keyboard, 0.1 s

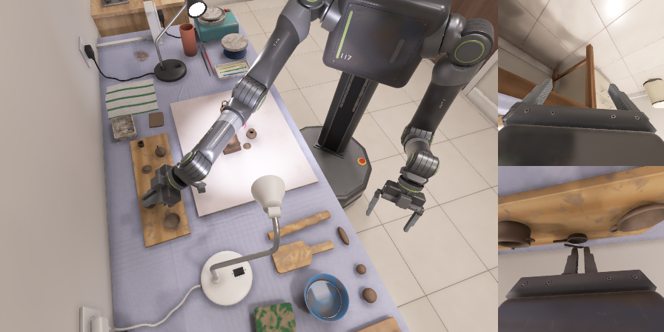R -294 763 372, -77 61 -19, 24 0 -97, 11. L 457 845 349, -23 87 -45, 89 0 -45, 110. Camera 1558, 1 84 55, 100 -1 0

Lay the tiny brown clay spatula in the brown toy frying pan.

R> f2 w1 x2
